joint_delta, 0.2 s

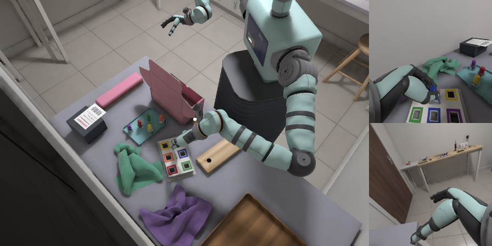R joints -66 131 41 144 43 -98 -117, 413 -333 155, 81 24 -54, 17 -97 -18, 81, tips 13 -10 103, 18 89 104, 3 90 105. L joints 33 75 -32 124 58 -72 121, 507 275 124, 24 -43 -87, -86 -51 2, 9, tips 13 -27 104, 18 -48 106, 3 -49 105. Torso joints 219. Base. Camera 607 702 988, -15 -49 -86, -97 25 3

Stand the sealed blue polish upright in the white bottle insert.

R500500500500501500500500 L454501502528458446598491t501490497i499507498m500504499 B500500500
